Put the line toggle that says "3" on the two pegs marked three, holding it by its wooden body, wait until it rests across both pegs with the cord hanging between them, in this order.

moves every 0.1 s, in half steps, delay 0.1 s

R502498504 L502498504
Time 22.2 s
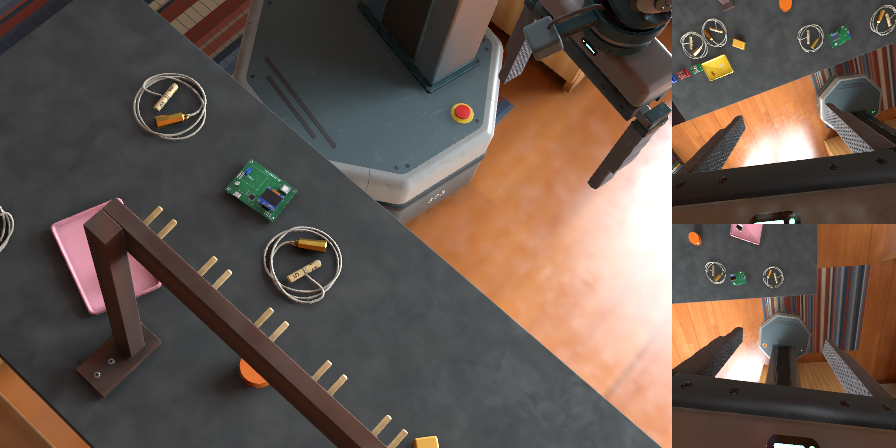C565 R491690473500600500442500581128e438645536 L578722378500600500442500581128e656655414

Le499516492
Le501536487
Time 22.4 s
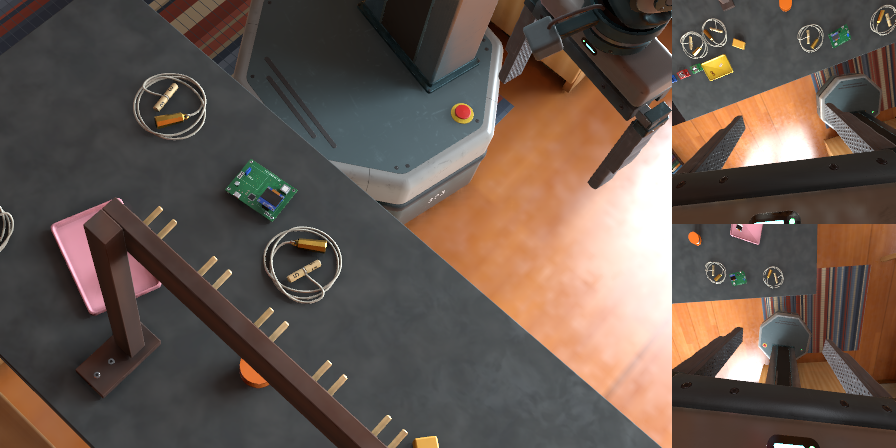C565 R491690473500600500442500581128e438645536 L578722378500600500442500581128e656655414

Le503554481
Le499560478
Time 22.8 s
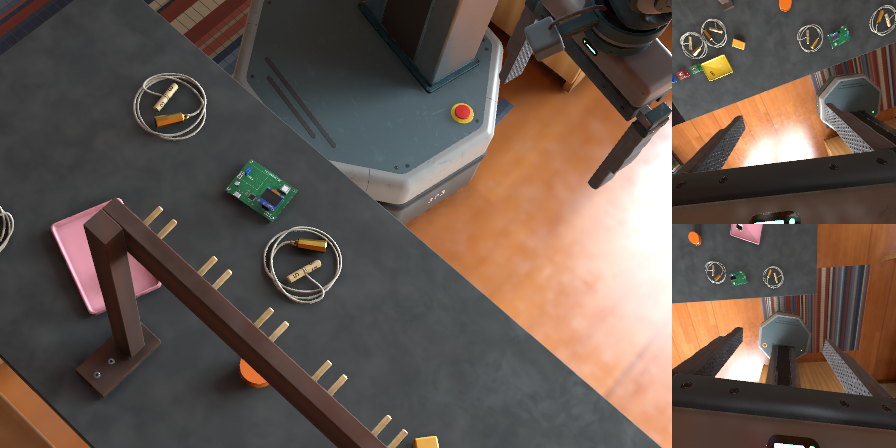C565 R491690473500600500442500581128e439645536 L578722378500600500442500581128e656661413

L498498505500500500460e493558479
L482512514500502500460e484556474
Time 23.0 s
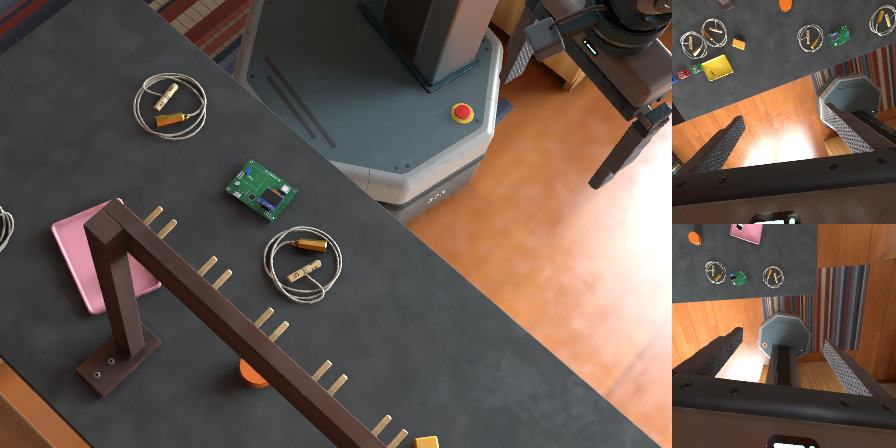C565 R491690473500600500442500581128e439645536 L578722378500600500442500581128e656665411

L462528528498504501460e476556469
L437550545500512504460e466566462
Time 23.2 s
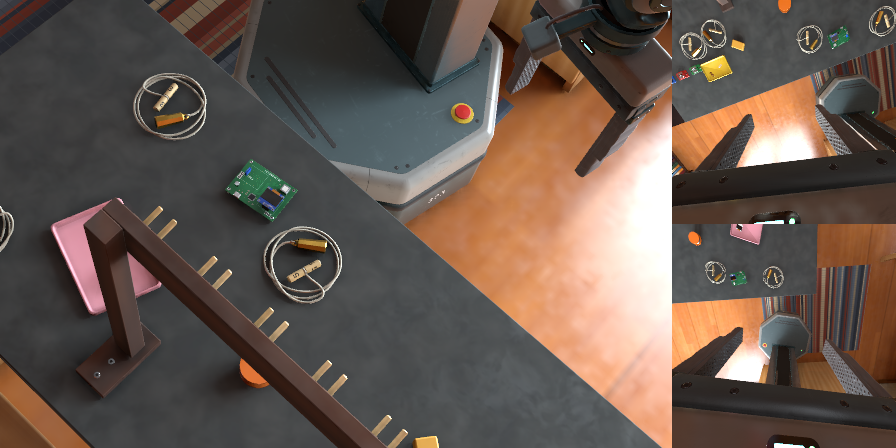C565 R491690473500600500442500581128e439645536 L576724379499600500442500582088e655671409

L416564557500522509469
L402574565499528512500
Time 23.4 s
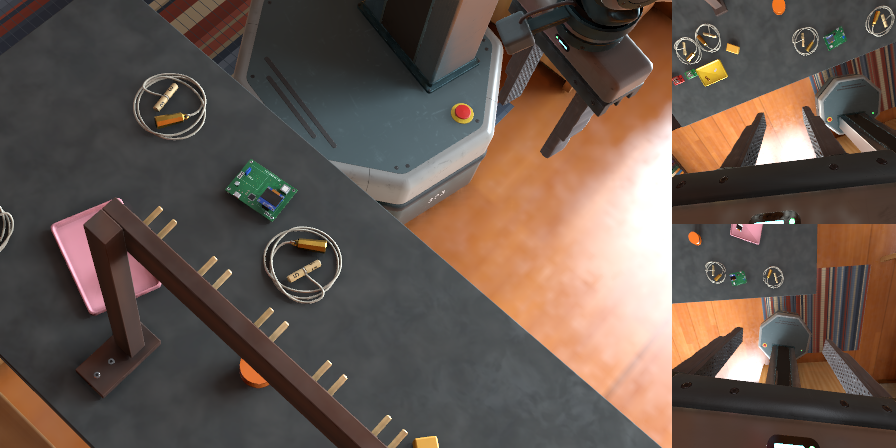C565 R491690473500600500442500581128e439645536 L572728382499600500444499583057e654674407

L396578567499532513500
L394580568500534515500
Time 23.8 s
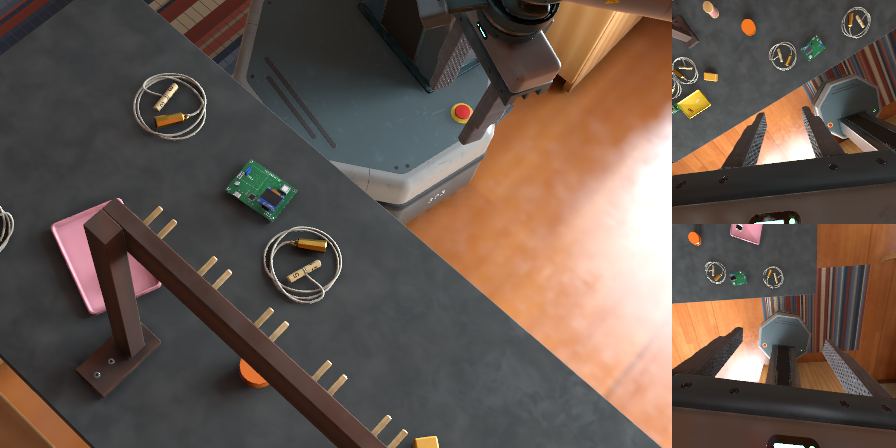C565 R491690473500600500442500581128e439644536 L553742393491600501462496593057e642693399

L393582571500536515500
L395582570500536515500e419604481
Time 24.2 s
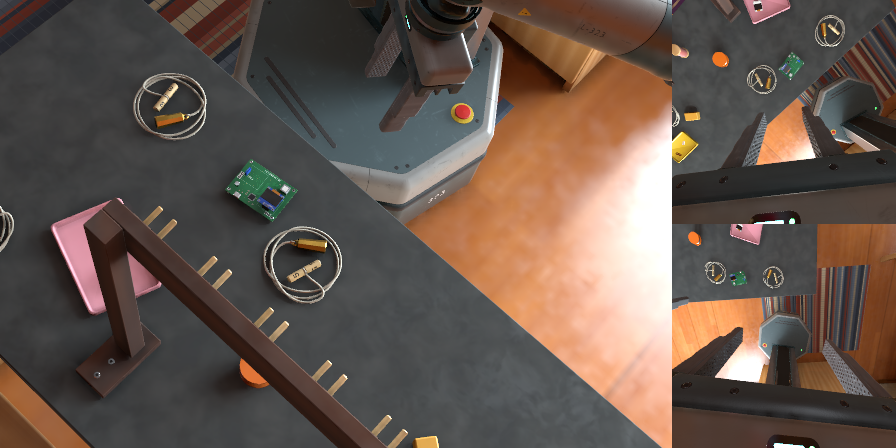C565 R491690473500600500442500581128e439644536 L536756404483599503482494598057e629710395

L397584569498534516500
L397586569500534515500
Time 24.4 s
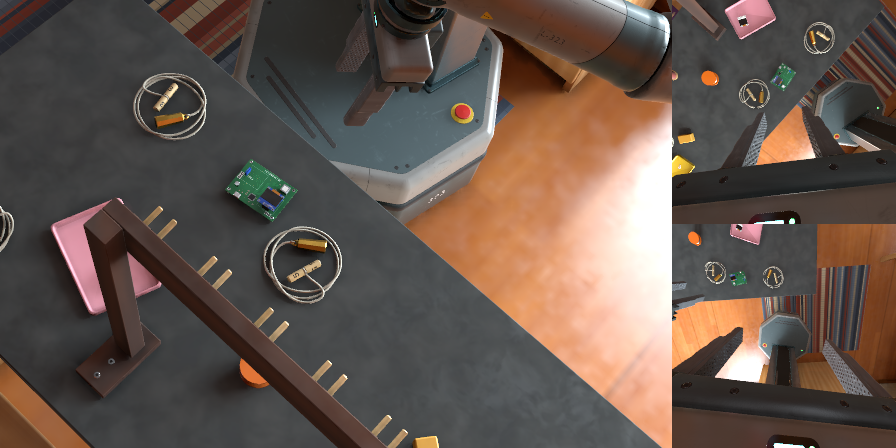C565 R491690473500600500442500581128e439644536 L528763409480598504491494599057e623718395

L399588568500534515500
L398588566500534515500
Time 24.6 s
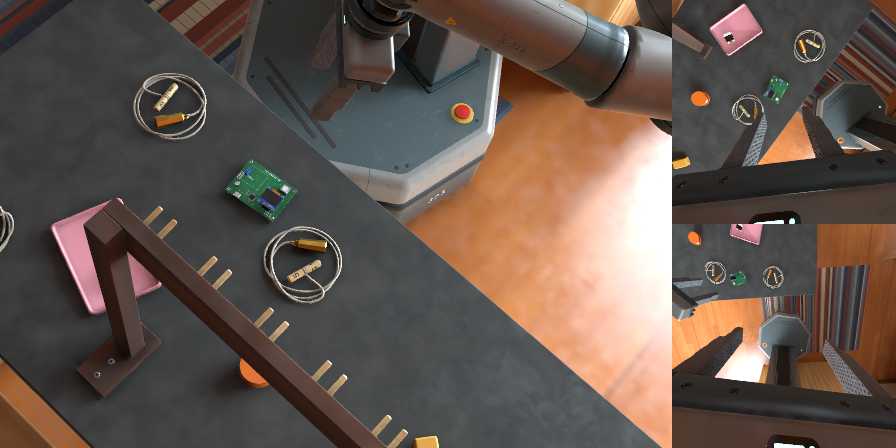C565 R491690473500600500442500581128e439644536 L519770414476597507501493600057e616726396

L400590566498534516500
L403590567498534516500
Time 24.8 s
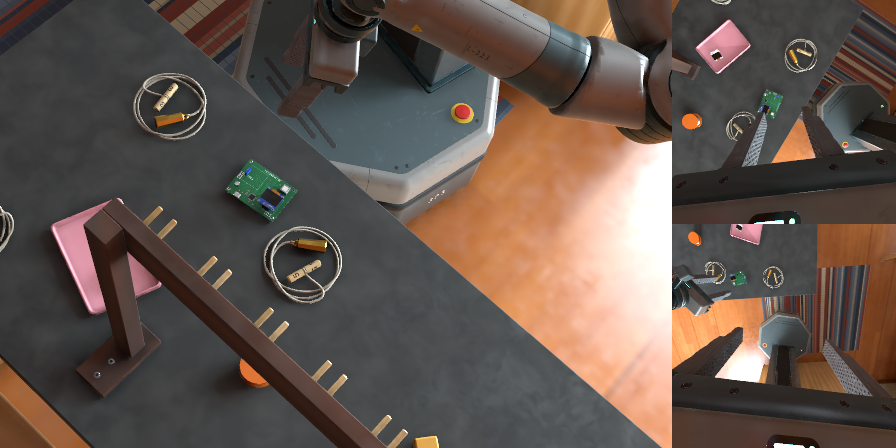C565 R491690473500600500442500581128e439644536 L511777419473596509511493599057e610734397

L404592566498534516500
L406594565498536516500
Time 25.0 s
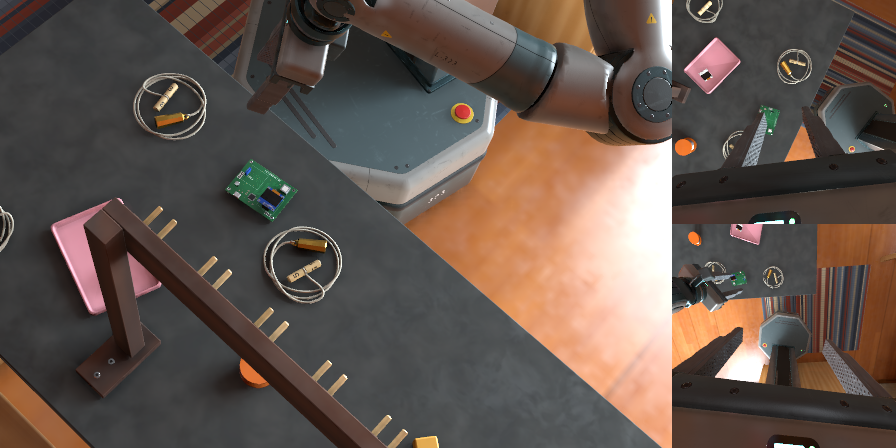C565 R491690473500600500442500581128e439644536 L504785424471595512521494598057e604740400

L407596562498534516500
L411600561498534516500
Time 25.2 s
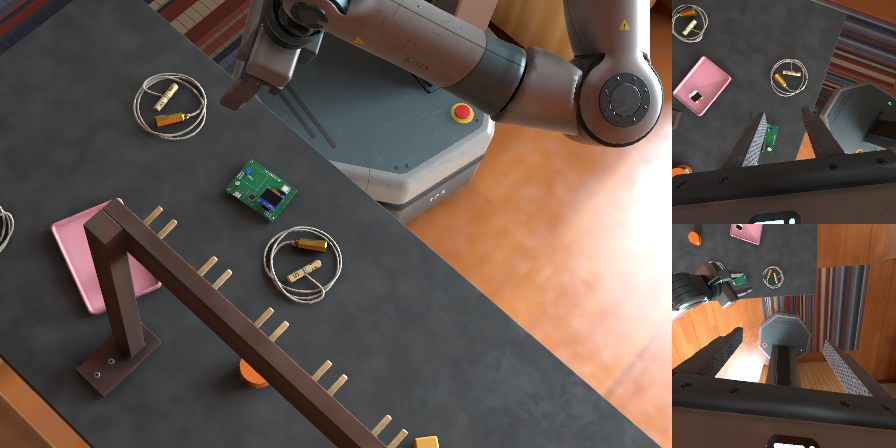C565 R491690473500600500442500581128e439644536 L496793429468594515531495595057e599746403

L412602558498534516500
L421604554500532515500
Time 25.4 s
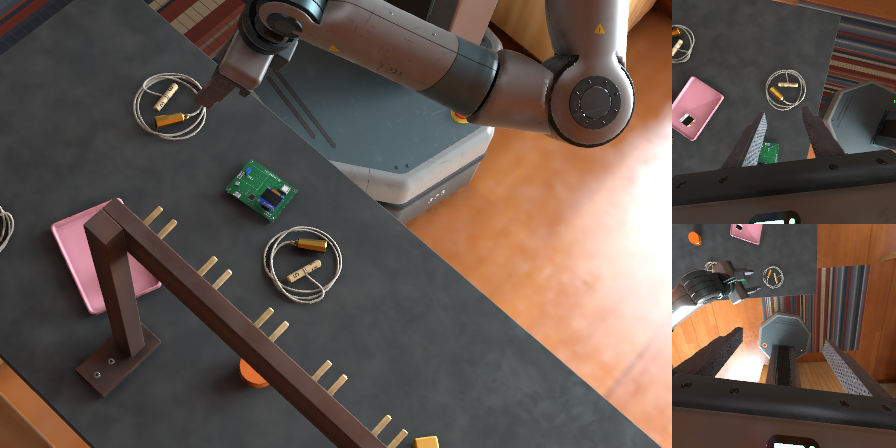C565 R491690473500600500442500581128e439644536 L490799433466593517537497593057e597749404

L429600548499528513500
L444588537500518509500
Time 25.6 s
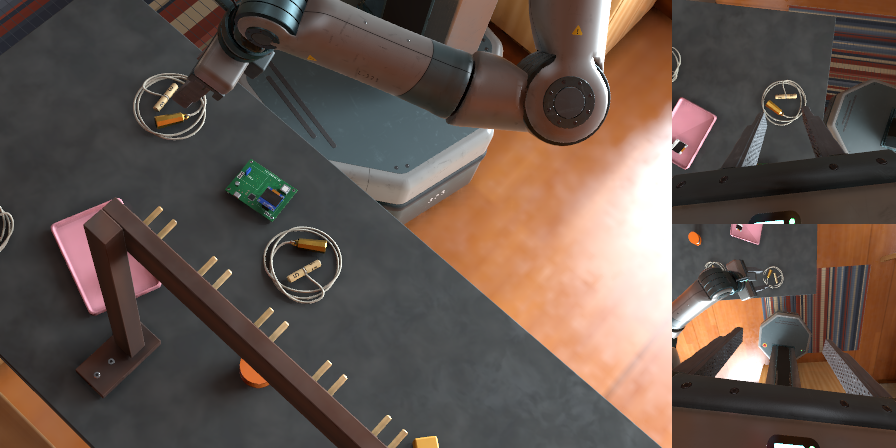C565 R491690473500600500442500581128e439644536 L484807437465591520546498589057e592754408

L457572527499510507500
L475548518
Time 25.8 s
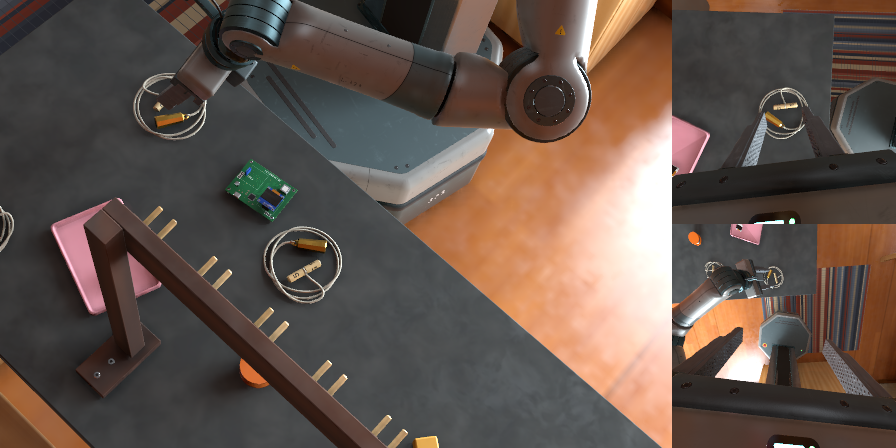C565 R491690473500600500442500581128e439644536 L479815440464590522551499586057e588758411

L489524509499502503500
hold
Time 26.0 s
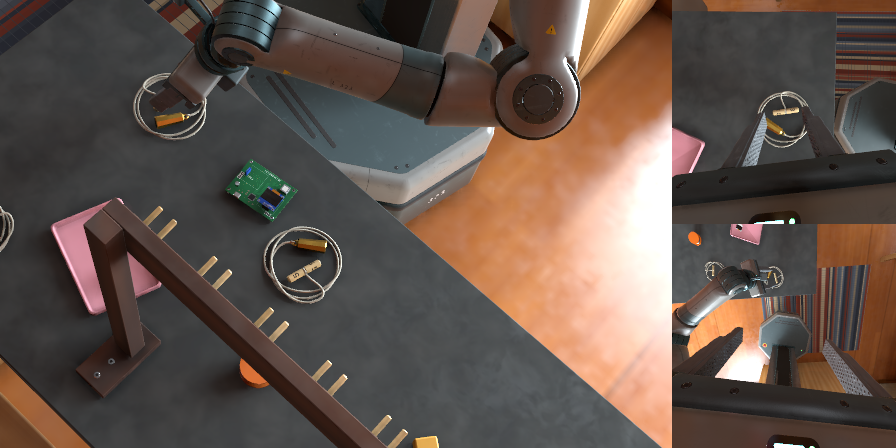C565 R491690473500600500442500581128e439644536 L477819441463590523552500586057e587761413

hold
hold
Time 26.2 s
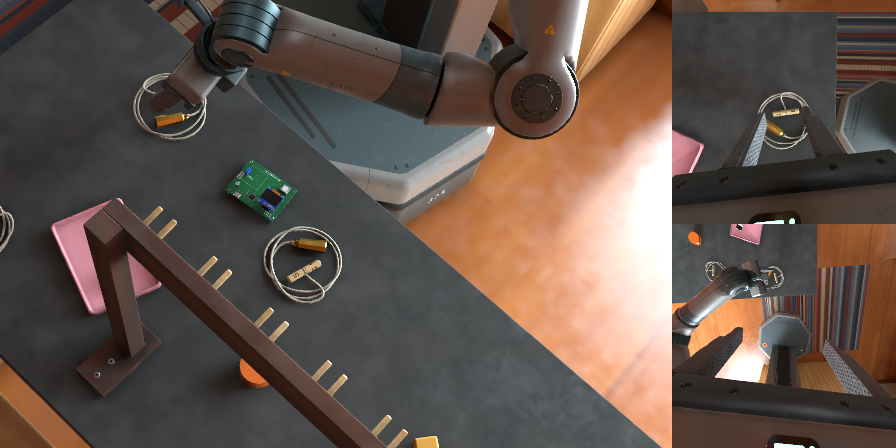C565 R491690473500600500442500581128e439644536 L477819441463590523552500585057e586761414

hold
hold
L502496504
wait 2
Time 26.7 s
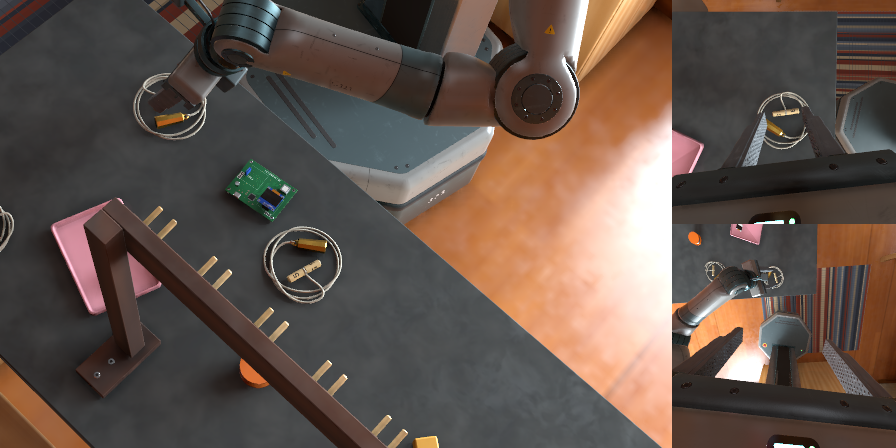C565 R491690473500600500442500581128e439644536 L477819441463590523552500585057e586761414

R500498504
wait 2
L493514510
L489530514
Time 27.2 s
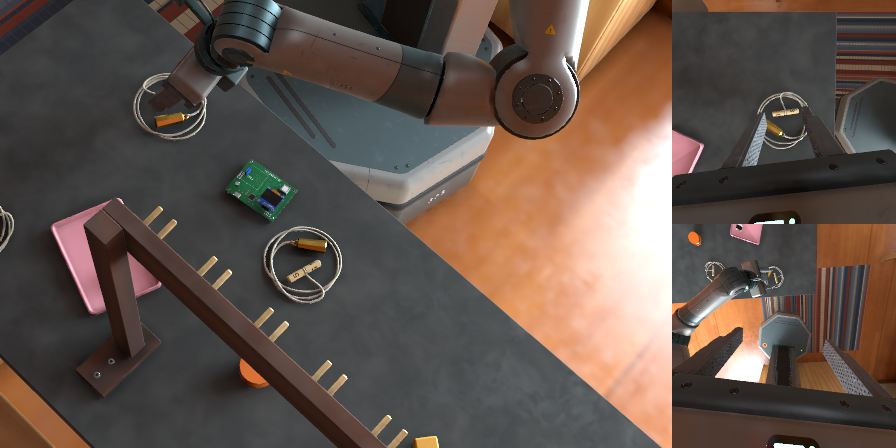C565 R491690473500600500442500581128e439644536 L477819441463590523552500585057e586761414

L483542516
L482542514
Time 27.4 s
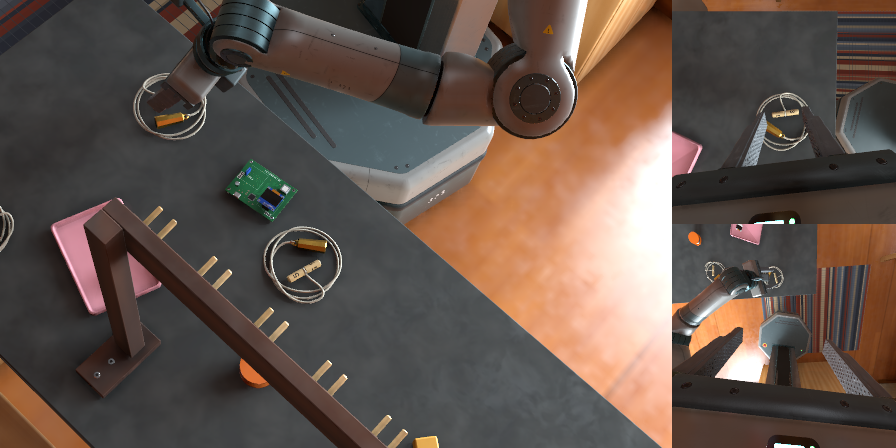C565 R491690473500600500442500581128e439644536 L476822442463590523552500585057e585763415

L483536512
L489528509
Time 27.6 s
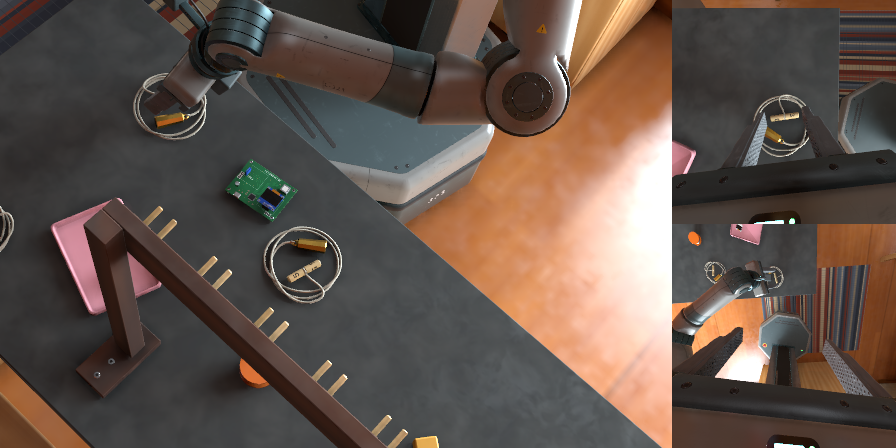C565 R491690473500600500442500581128e439644536 L474826443463590523552500585057e584764417

L492516508
hold
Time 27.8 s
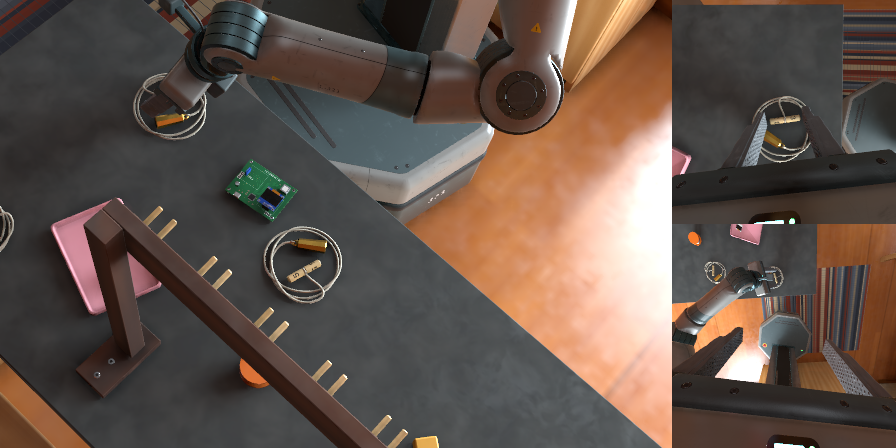C565 R491690473500600500442500581128e439644536 L474828444463590523552500585057e583765418

hold
hold
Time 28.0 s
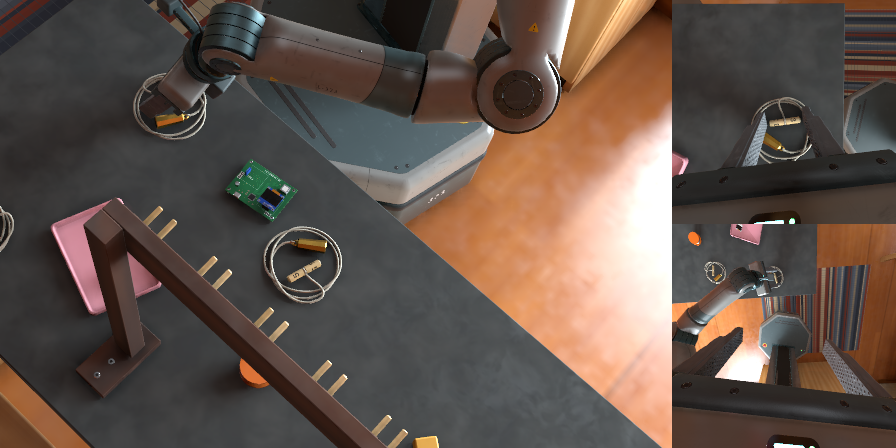C565 R491690473500600500442500581128e439644536 L473829444463590523552500585057e583765418

L501500502499500498495
hold
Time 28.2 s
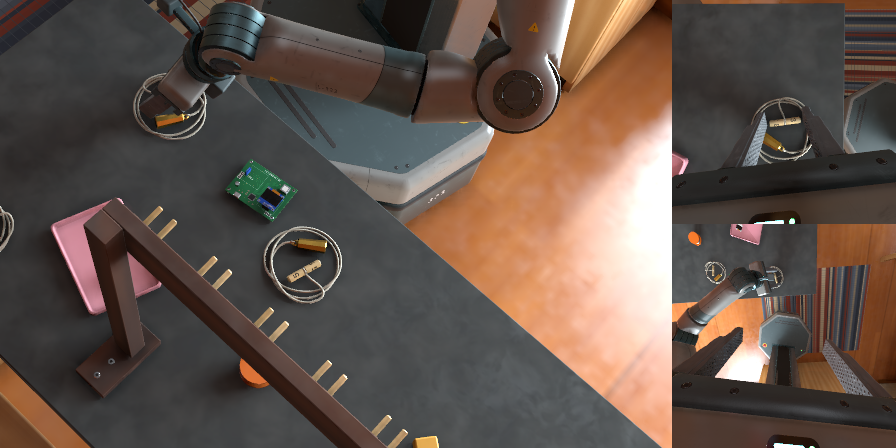C565 R491690473500600500442500581128e439644536 L473829444463590523552500585055e583765418

L501498502497500499495
L501498502498500501500
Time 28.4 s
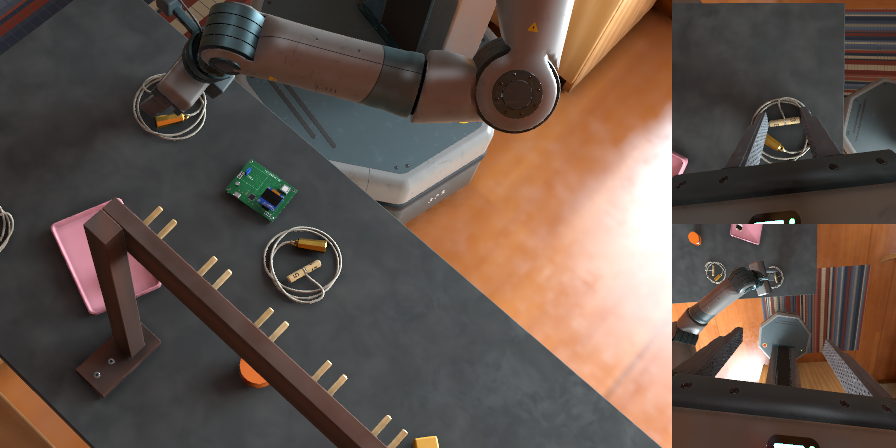C565 R491690473500600500442500581128e439644536 L473829444463590523552500585049e582765418

L501498502498500501495
hold
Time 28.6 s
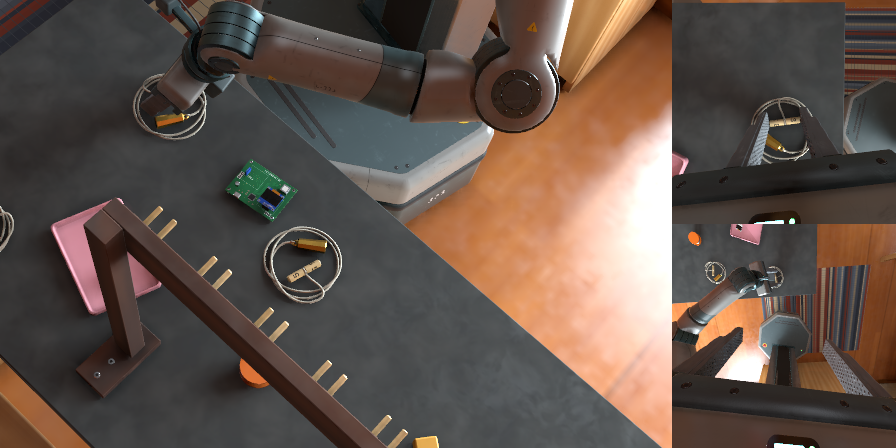C565 R491690473500600500442500581128e439644536 L473829444463590522552500585049e582765418

L501496502500500500500
L502476499
L503450497
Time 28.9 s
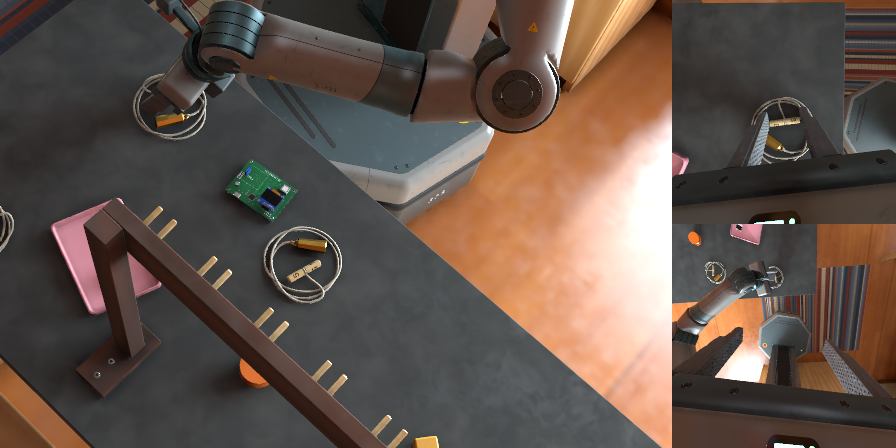C565 R491690473500600500442500581128e439644536 L473828444463590522552500585049e583765418

L508416483500496500500
L517394469500492500500
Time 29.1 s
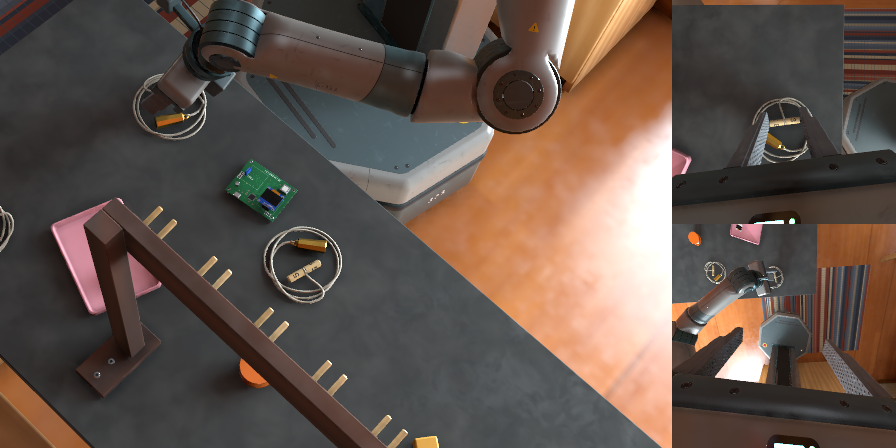C565 R491690473500600500442500581128e439644536 L473824444463590522552500586049e583763416

L526382449501480502500
L532382434499470503500
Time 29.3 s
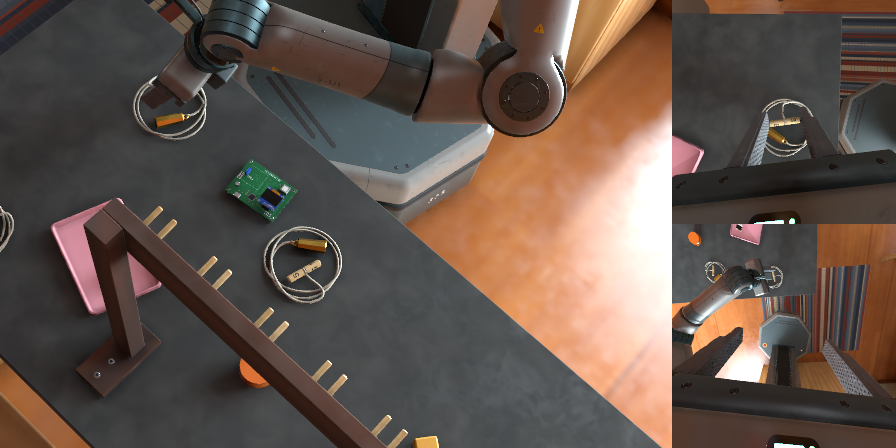C565 R491690473500600500442500581128e439644536 L475816441462590521549500587049e585760412

L538386422499462503500
L543392414499458503500
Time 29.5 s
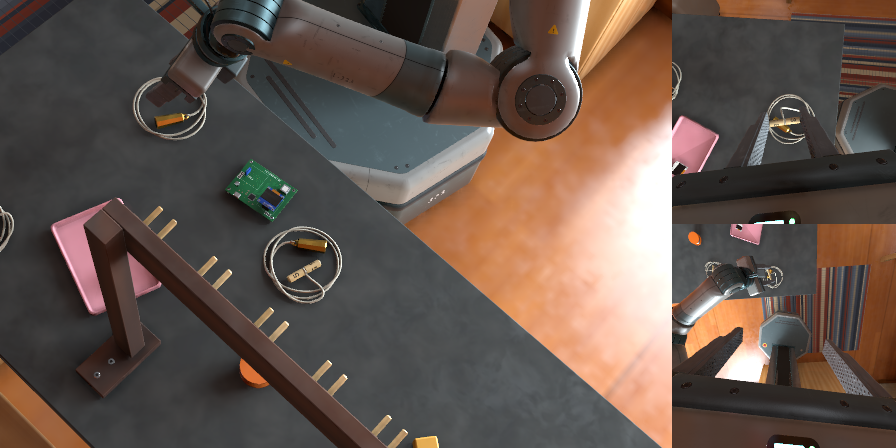C565 R491690473500600500442500581128e439644536 L477807435460590517542501591049e589756409

L547398407499456503500
L550402404500456504500
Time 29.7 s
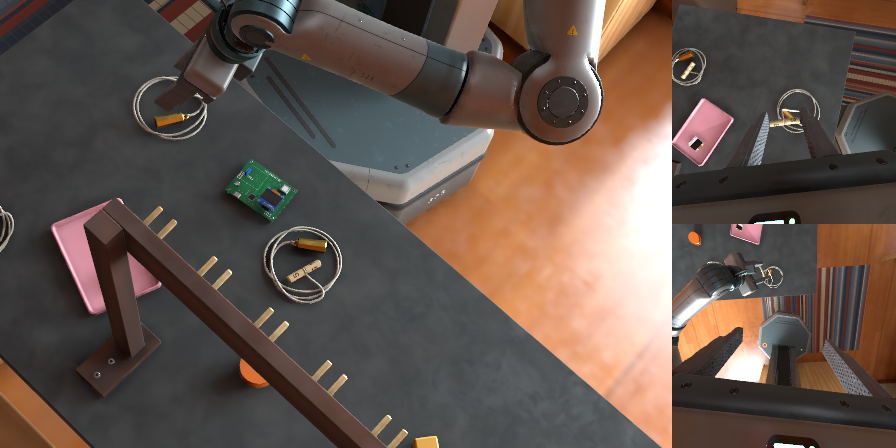C565 R491690473500600500442500581128e439644536 L481798428457590512531502595049e594752406

L551406401500456504500
L554408398499456503500
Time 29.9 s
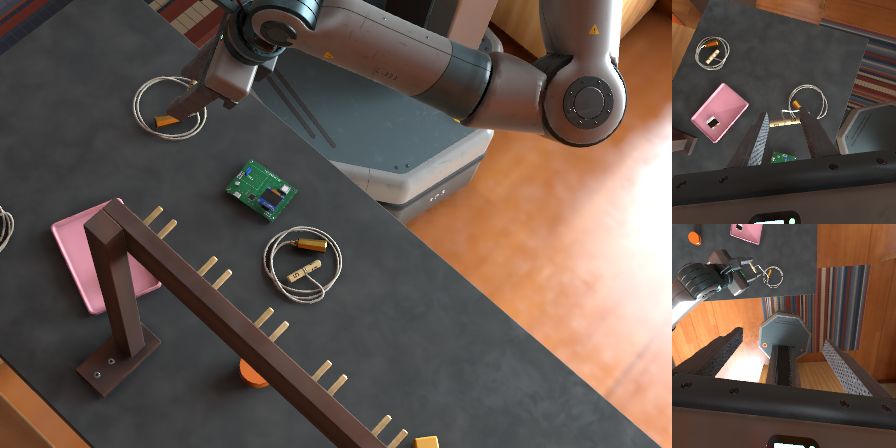C565 R491690473500600500442500581128e439644536 L484792422455589508521502598049e596749404

L555412395499454503500
L555414395499454503500
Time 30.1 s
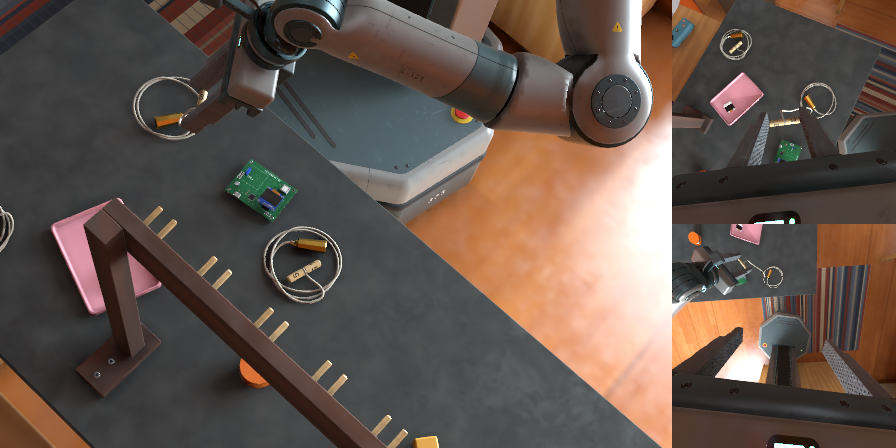C565 R491690473500600500442500581128e439644536 L489783411454589501506502600049e603743401

L556416393499454503500
L557418392499454503500
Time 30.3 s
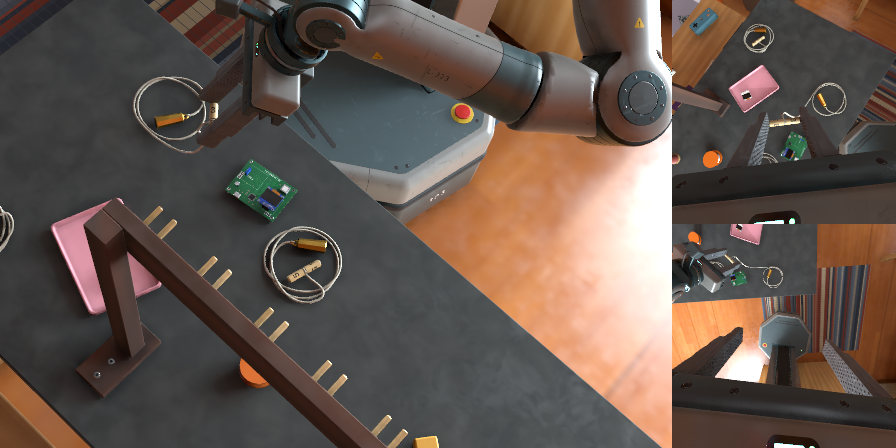C565 R491690473500600500442500581128e439644536 L493777403453588495493502600049e608738399

L559418389497456503500
L560420388497456503500e543452488
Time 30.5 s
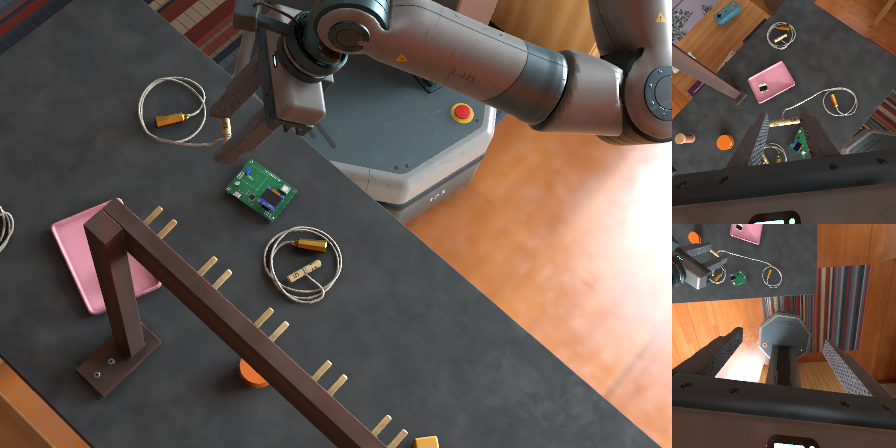C565 R491690473500600500442500581128e439644536 L497772396453588490484502599049e610736398

L560422387497454503500
L559424385500454504500
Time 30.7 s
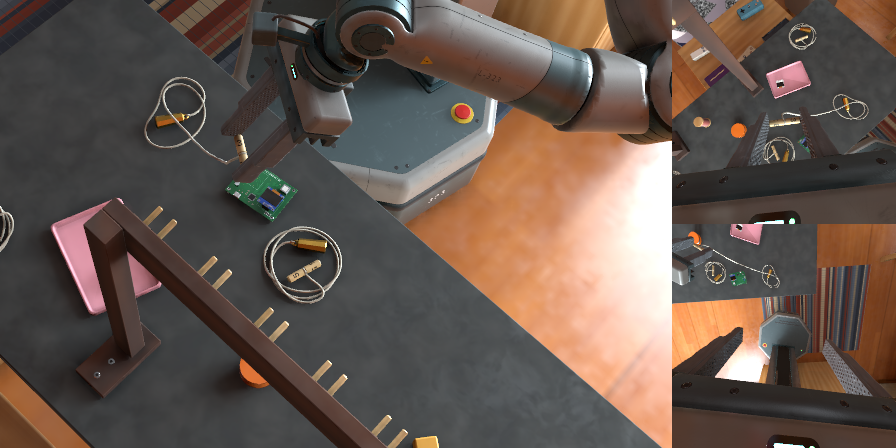C565 R491690473500600500442500581128e439644536 L501765387454587484472502596049e614731397

L557426386500454504500
L556426384499454503500
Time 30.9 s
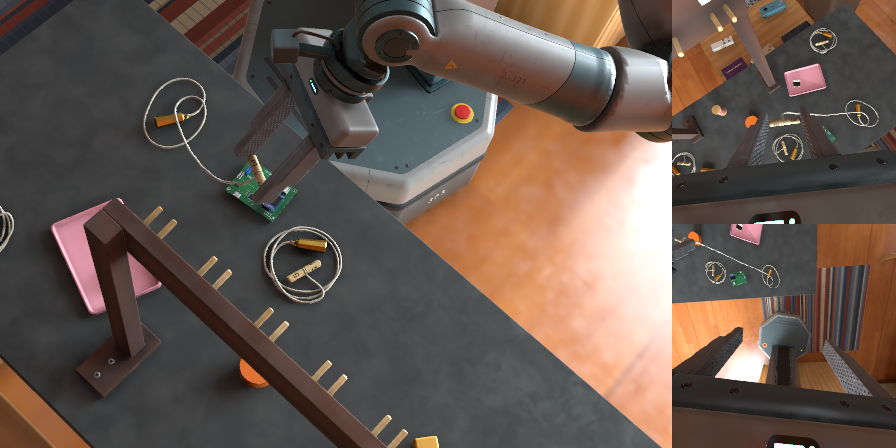C565 R491690473500600500442500581128e439644536 L507758375456587477457502590049e618726396

L556426384497454503500
L551428382497456503500
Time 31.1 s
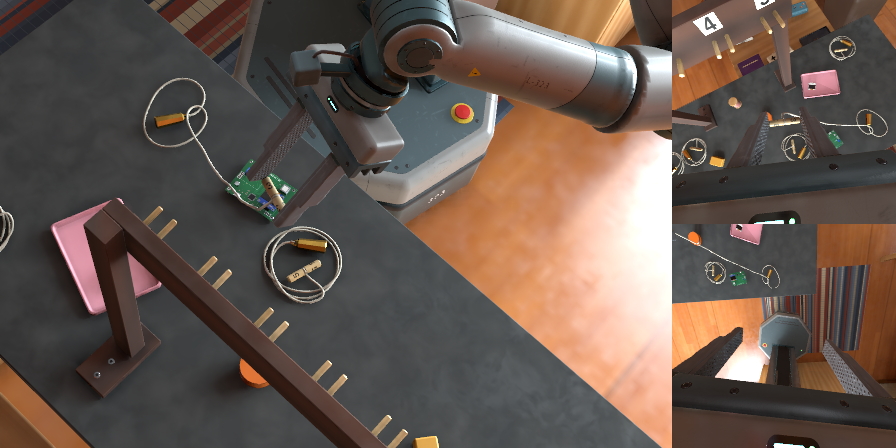C565 R491690473500600500442500581128e439644536 L512752366458586472446501584049e619722395

L546434386497460503500
L536438393499466503500
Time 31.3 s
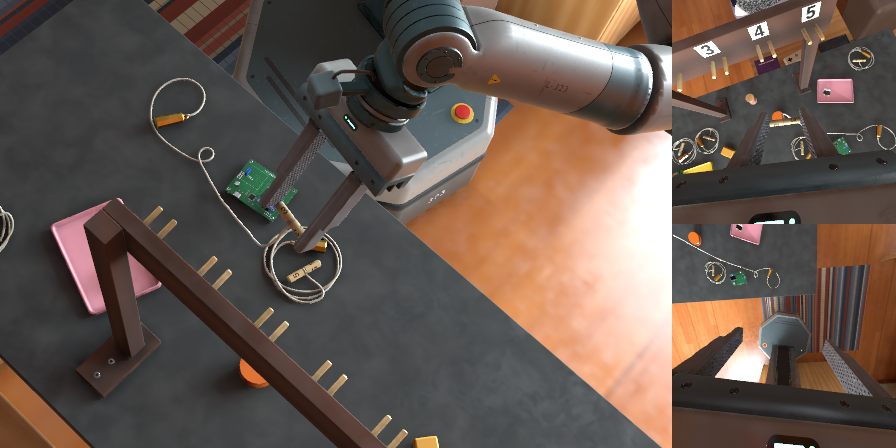C565 R491690473500600500442500581128e439644536 L515748358460586468438501579049e620721395

L520450411498476501500
L505462432498484501500
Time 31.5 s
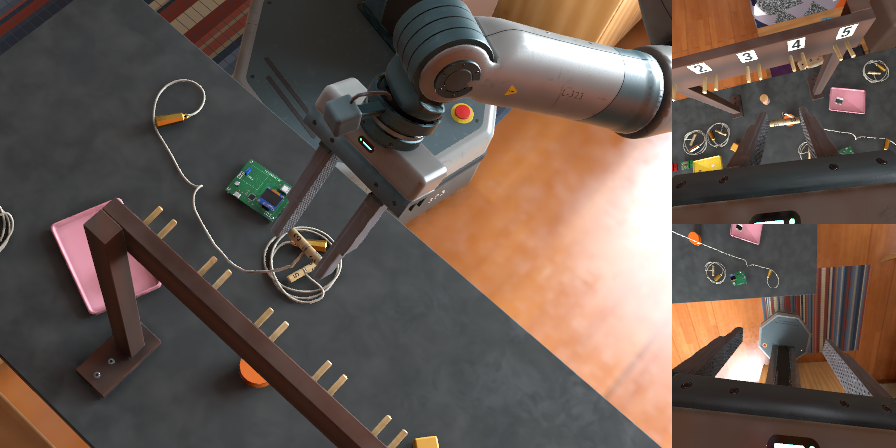C565 R491690473500600500442500581128e439644536 L518743349463586464431500572049e619719394

L498478460
hold
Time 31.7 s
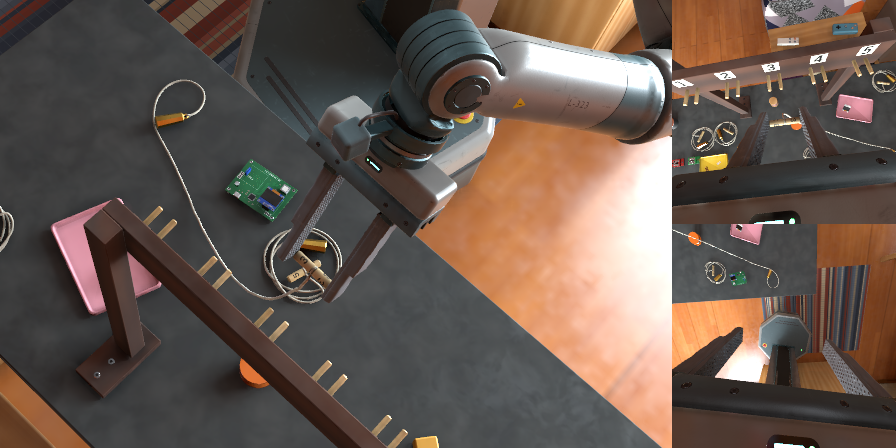C565 R491690473500600500442500581128e439644536 L519740341465586462426500568049e615718392

hold
L501496502
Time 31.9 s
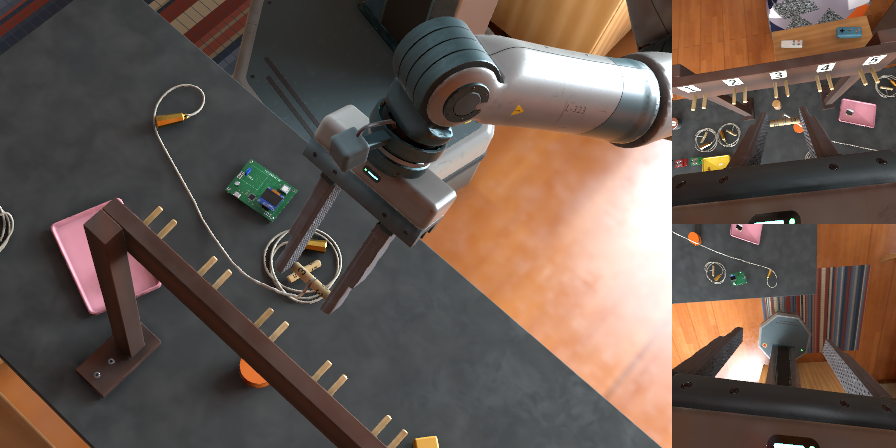C565 R491690473500600500442500581128e439644536 L519739340465585461426500567049e615718392

hold
hold
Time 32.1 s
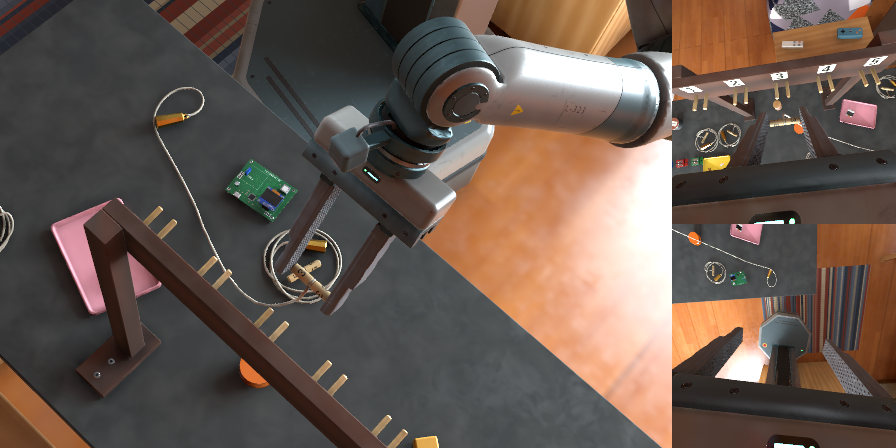C565 R491690473500600500442500581128e439644536 L519739340465585461426501567049e615718392

hold
hold
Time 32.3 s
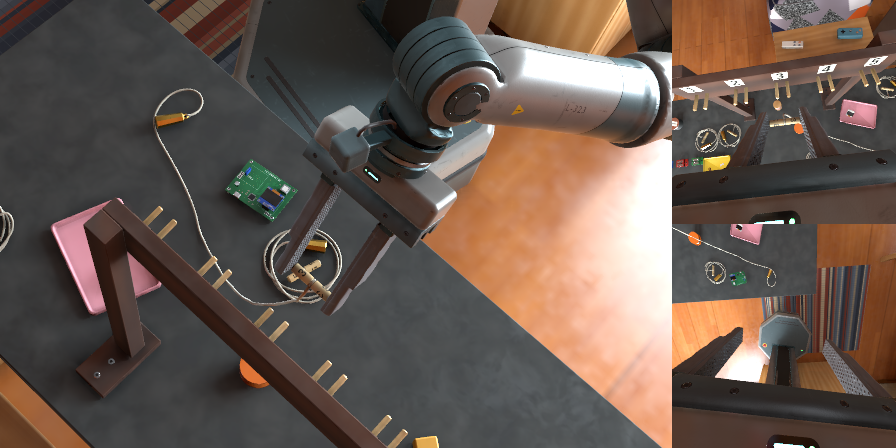C565 R491690473500600500442500581128e439644536 L519739340465585461426501567049e614718392

hold
hold
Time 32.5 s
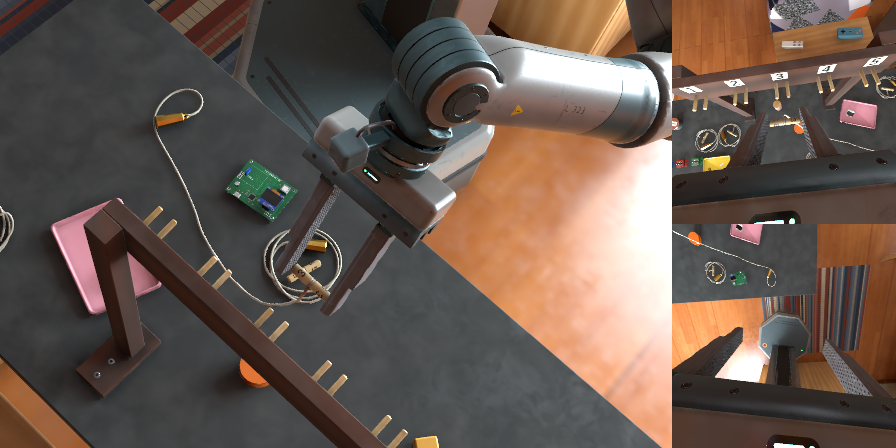C565 R491690473500600500442500581128e439644536 L519739340465585461426501567049e614718392

hold
hold
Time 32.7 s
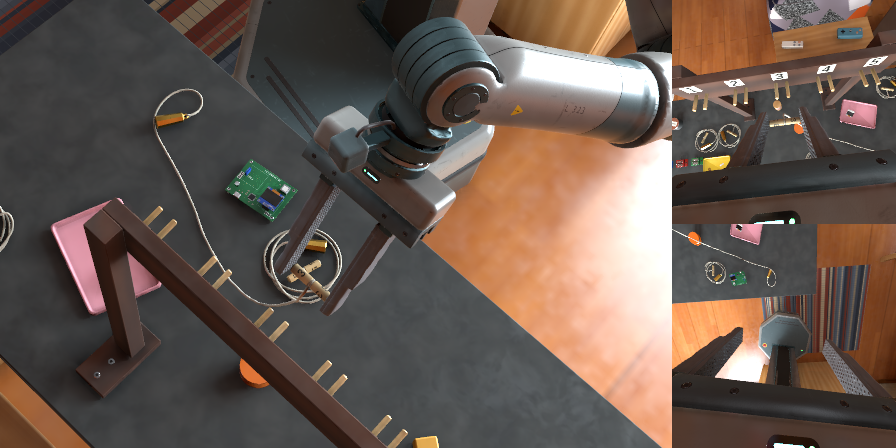C565 R491690473500600500442500581128e439644536 L519739340465585461426501567049e614718392

hold
hold
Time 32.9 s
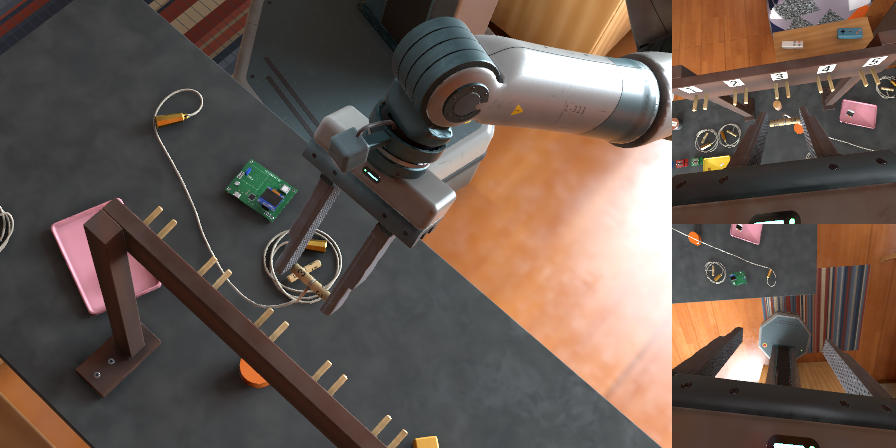C565 R491690473500600500442500581128e439644536 L519739340465585461426501567049e614718392

hold
hold
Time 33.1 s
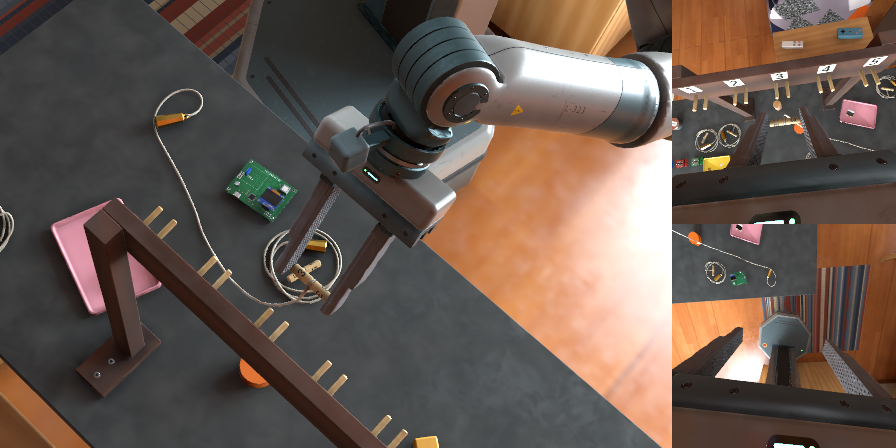C565 R491690473500600500442500581128e439644536 L519739340465585461426501567049e614718392

hold
hold
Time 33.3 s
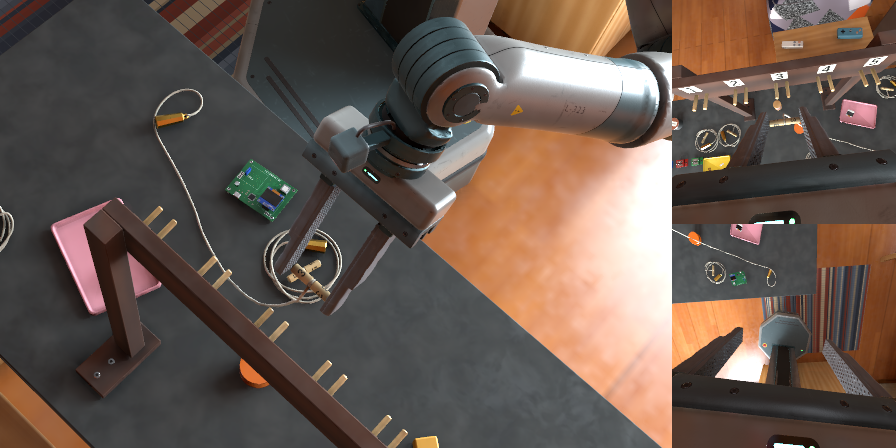C565 R491690473500600500442500581128e439644536 L519739340465585461426501567049e614718392

L488494488493500505500
L475492474489500509500
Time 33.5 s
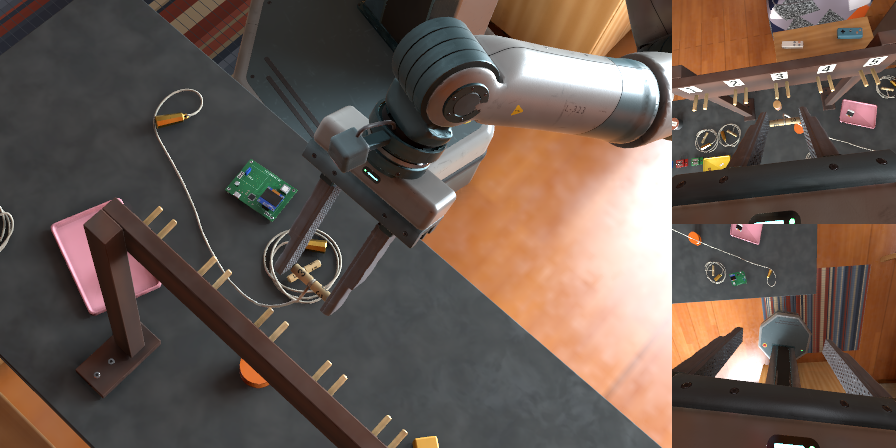C565 R491690473500600500442500581128e439644536 L519739340465585461426501567049e614718392

L466490462485500515500
L463492460483500516500
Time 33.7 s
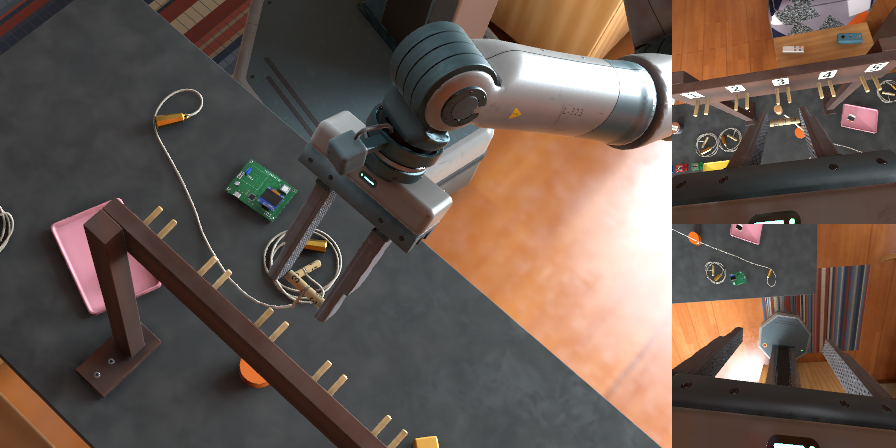C565 R491690473500600500442500581128e439644536 L516739337463583458426501567049e614718392

L464494463483500516500
L469500470484500514500
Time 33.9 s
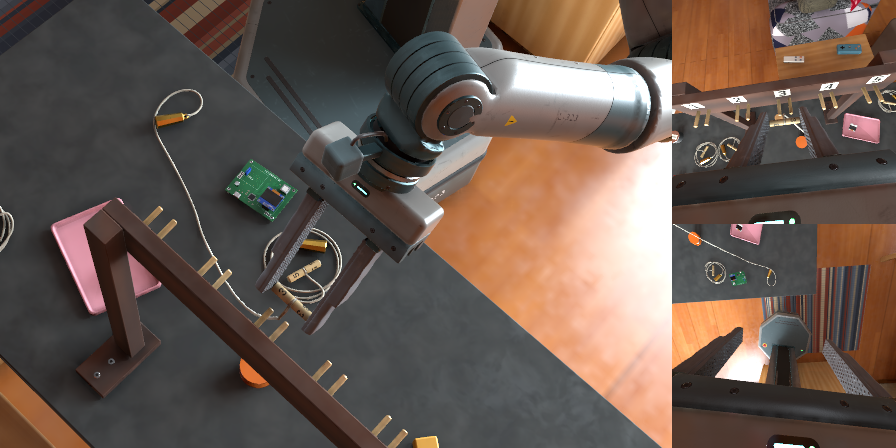C565 R491690473500600500442500581128e439644536 L513738333459578454426500567049e613720393

L479504481
L485508491
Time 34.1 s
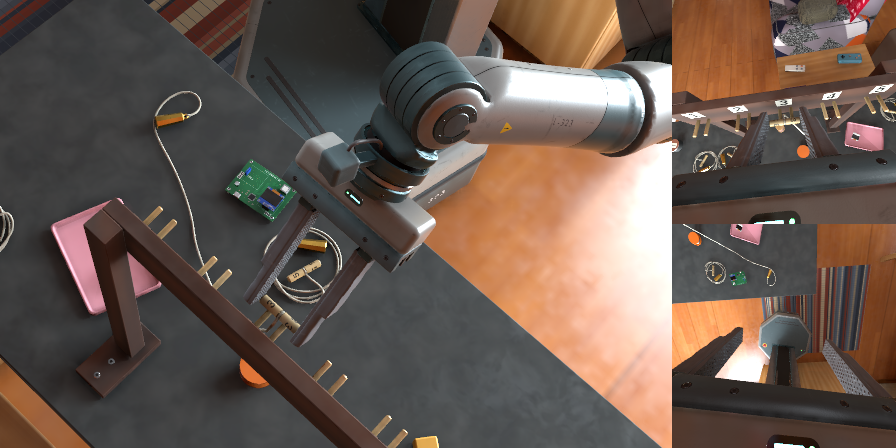C565 R491690473500600500442500581128e439644536 L511738331457576452426500567049e612721393

L492506497
hold
